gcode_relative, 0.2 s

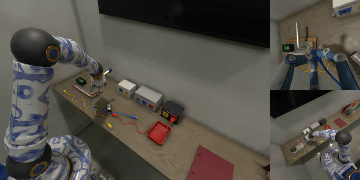R 530 253 160, 35 46 -82, -49 -65 -58, 5, tips 0 -6 143, 13 5 145, -12 4 146. Base. Camera 127 -352 705, 61 46 -65, 62 -79 2

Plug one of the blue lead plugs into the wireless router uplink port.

G91 G1 X9.3 Y-18.0 Z-36.2 A1.5 B-1.4 C-7.8 S13.0
